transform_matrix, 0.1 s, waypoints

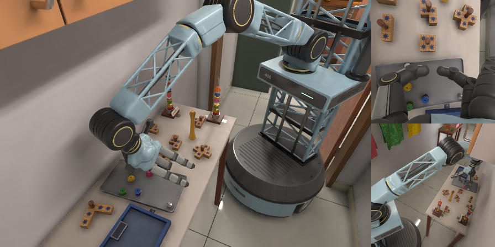R 823 54 748, -42 -16 -90, -51 86 8, 16, tips 0 -21 158, 30 122 160, 0 18 160, -30 124 157. Base. Camera 1022 551 1357, -42 -65 -63, -84 55 -1
matrix: -0.754 -0.508 -0.416 0.823 -0.490 0.857 -0.158 0.054 0.436 0.085 -0.896 0.748; gripper: 0.016; thumb: 0.000 -0.021 0.158; index: 0.030 0.122 0.160; middle: 0.000 0.018 0.160; ring: -0.030 0.124 0.157
base: 0.000 0.000 0.000

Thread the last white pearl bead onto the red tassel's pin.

matrix: -0.670 -0.652 -0.355 0.859 -0.649 0.746 -0.147 0.000 0.361 0.132 -0.923 0.732; thumb: 0.000 -0.020 0.158; index: 0.030 0.126 0.156; middle: 0.000 0.019 0.159; ring: -0.030 0.125 0.157
base: 0.000 0.000 -0.001
